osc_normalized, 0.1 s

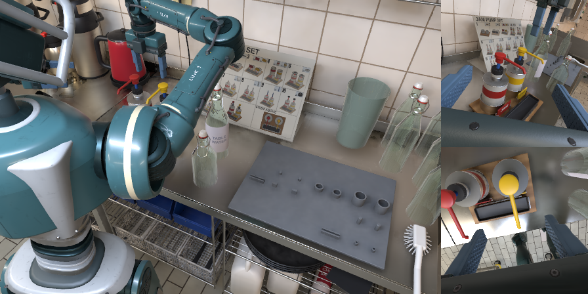R 491 -118 303, 0 0 -100, -37 -93 0, 80. L 500 164 273, 23 -97 -11, -97 -23 0, 110. Base. Camera -400 -401 819, 73 6 -68, 7 -100 0

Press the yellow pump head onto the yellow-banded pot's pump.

done
